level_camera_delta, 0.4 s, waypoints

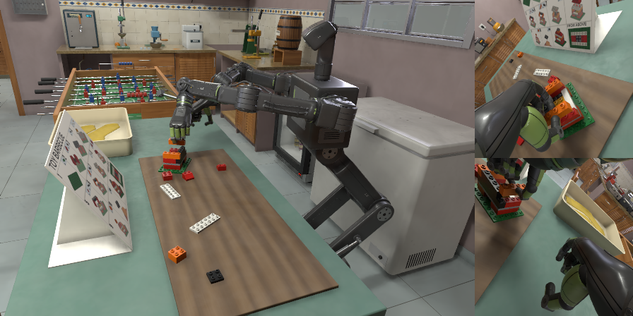R -149 493 1393, -1 100 1, -96 0 -29, 27, tips 16 18 106, 17 76 108, 6 43 74, -10 40 66, -21 39 60. L -214 492 1195, 0 100 -1, 11 1 99, 4, tips 18 -33 106, 19 -59 108, 6 -45 63, -10 -42 56, -22 -42 51. Base. Camera 581, 2 42 91, 100 -4 0

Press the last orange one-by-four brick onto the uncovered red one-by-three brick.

R500500500t500499499m500500500r500500500l500500500 L499514499500500500496t501495498i501507496m500501501r500500500l500500500 B500500500
